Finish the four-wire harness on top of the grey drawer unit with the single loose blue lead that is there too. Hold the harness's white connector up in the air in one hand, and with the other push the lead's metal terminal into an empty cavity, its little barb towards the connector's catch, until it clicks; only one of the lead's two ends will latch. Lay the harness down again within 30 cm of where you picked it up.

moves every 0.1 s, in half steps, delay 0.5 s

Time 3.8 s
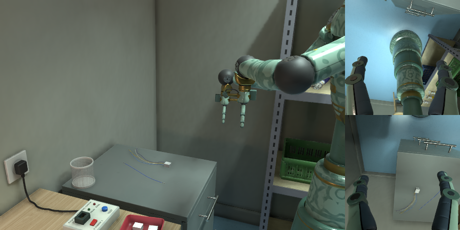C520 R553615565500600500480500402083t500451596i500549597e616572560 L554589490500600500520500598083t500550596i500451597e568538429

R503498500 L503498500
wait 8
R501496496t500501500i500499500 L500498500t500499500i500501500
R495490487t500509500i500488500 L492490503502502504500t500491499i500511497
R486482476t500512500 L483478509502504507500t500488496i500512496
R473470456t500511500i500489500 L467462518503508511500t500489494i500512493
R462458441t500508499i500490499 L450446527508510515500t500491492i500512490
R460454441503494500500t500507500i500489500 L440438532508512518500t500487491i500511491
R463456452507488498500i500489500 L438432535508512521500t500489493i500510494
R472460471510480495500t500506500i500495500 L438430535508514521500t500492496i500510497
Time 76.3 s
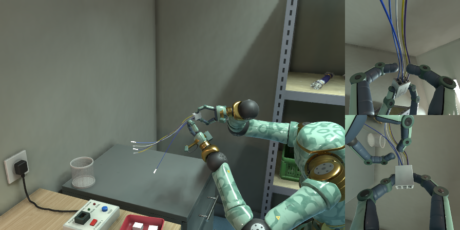C520 R521593509402517509482403486014t500489595i500514595e568621557 L511596506446442561497429429008t500509584i500490585e558649428

Lt500495500i500505500
Lt500496500i500505500
Lt500497500i500505500
Lt500496500i500506500
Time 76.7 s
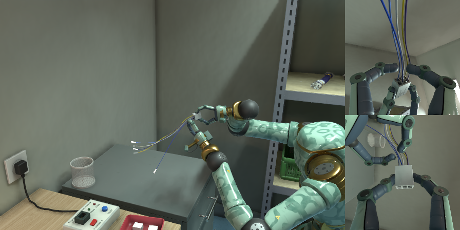C520 R521593509402517509482403486014t500489595i500514595e568621557 L511596506446442561497429429007t500509584i500491585e558649428

Lt500496500i500506499
Lt500495499i500507498
Lt500498498i500505497
Lt500495495i500509493
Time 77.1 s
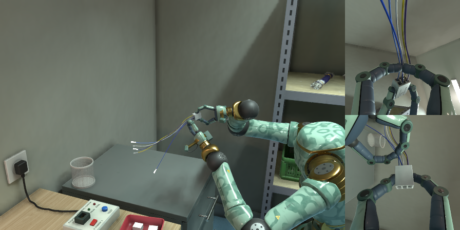C520 R521593509402517509482403486014t500489595i500514595e568621557 L511596506446442561497429429000t500504585i500496586e558649428

Lt500492493i500513490
Lt500491493i500514489
hold
hold
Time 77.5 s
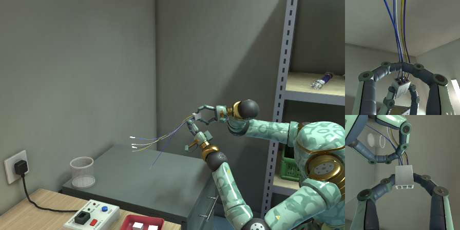C520 R521593509402517509482403486014t500489595i500514595e568621557 L511596506446442561497429429000t500503587i500496588e558649428

hold
hold
hold
L503494500497494509500t500490492i500515488
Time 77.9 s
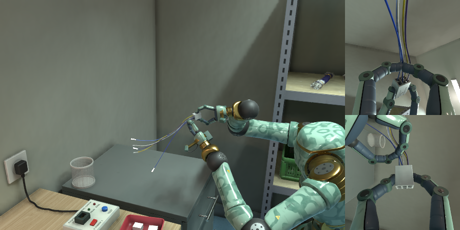C520 R521593509402517509482403486014t500489595i500514595e568621557 L511596506446442561497429429000t500503586i500497587e558649428

L501492499496490519500t500488489i500519483
L501492499495488523500
L503492497495488523500t500488489
L504490498497488524500
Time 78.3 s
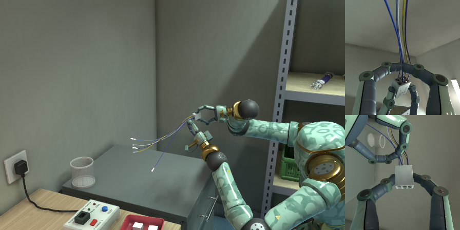C520 R521593509402517509482403486014t500489595i500514595e568621557 L511596506446442561497429429000t500503586i500497587e558649428

L504490498497490521500
L501494499496494513500
hold
hold
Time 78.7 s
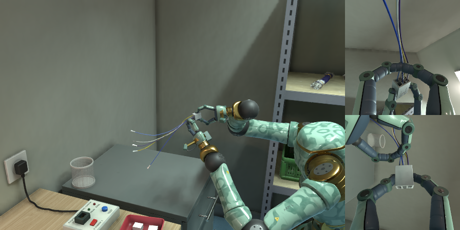C520 R521593509402517509482403486014t500489595i500514595e568621557 L511595505450436558514428432000t500503586i500497587e559653431

hold
hold
hold
hold
